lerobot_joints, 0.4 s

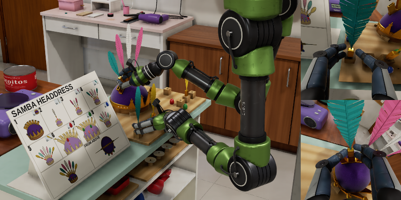R joints -2 5 112 17 -65 58, 679 -220 162, 88 -33 -33, -12 -85 52, 12, tips 0 -15 145, 12 14 146, -12 14 147. L joints -35 -14 110 31 -28 73, 514 -43 61, 91 -12 -41, -13 -99 0, 22, tips 0 20 146, 12 -19 147, -12 -19 147. Torso joints 544. Base. Camera -159 1366 816, 38 -84 -39, -91 -41 0
{"right_j1.pos": -2.1, "right_j2.pos": 4.6, "right_j3.pos": 111.7, "right_j4.pos": 16.9, "right_j5.pos": -64.8, "right_j6.pos": 57.8, "right_grip.pos": 9, "right_thumb_x.pos": 0.0, "right_thumb_y.pos": -15.0, "right_thumb_z.pos": 145.3, "right_index_x.pos": 11.5, "right_index_y.pos": 14.2, "right_index_z.pos": 146.4, "right_middle_x.pos": -11.5, "right_middle_y.pos": 13.8, "right_middle_z.pos": 147.3, "left_j1.pos": -35.0, "left_j2.pos": -13.7, "left_j3.pos": 109.8, "left_j4.pos": 31.3, "left_j5.pos": -28.4, "left_j6.pos": 73.2, "left_grip.pos": 17, "left_thumb_x.pos": 0.0, "left_thumb_y.pos": 19.7, "left_thumb_z.pos": 145.9, "left_index_x.pos": 11.5, "left_index_y.pos": -19.2, "left_index_z.pos": 147.0, "left_middle_x.pos": -11.5, "left_middle_y.pos": -19.0, "left_middle_z.pos": 147.3, "t1.pos": 544.1, "forward.pos": 0.0, "left.pos": 0.0, "turn_left.pos": 0.0}

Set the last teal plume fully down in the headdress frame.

{"right_j1.pos": -3.0, "right_j2.pos": 3.8, "right_j3.pos": 113.9, "right_j4.pos": 16.0, "right_j5.pos": -65.9, "right_j6.pos": 59.1, "right_grip.pos": 16, "right_thumb_x.pos": 0.0, "right_thumb_y.pos": -20.0, "right_thumb_z.pos": 145.8, "right_index_x.pos": 11.5, "right_index_y.pos": 18.9, "right_index_z.pos": 146.7, "right_middle_x.pos": -11.5, "right_middle_y.pos": 18.6, "right_middle_z.pos": 147.7, "left_j1.pos": -35.0, "left_j2.pos": -13.7, "left_j3.pos": 109.8, "left_j4.pos": 31.3, "left_j5.pos": -28.4, "left_j6.pos": 73.2, "left_grip.pos": 0, "left_thumb_x.pos": 0.0, "left_thumb_y.pos": 13.7, "left_thumb_z.pos": 145.0, "left_index_x.pos": 11.5, "left_index_y.pos": -13.4, "left_index_z.pos": 146.2, "left_middle_x.pos": -11.5, "left_middle_y.pos": -12.1, "left_middle_z.pos": 146.0, "t1.pos": 544.1, "forward.pos": 0.0, "left.pos": 0.0, "turn_left.pos": 0.0}
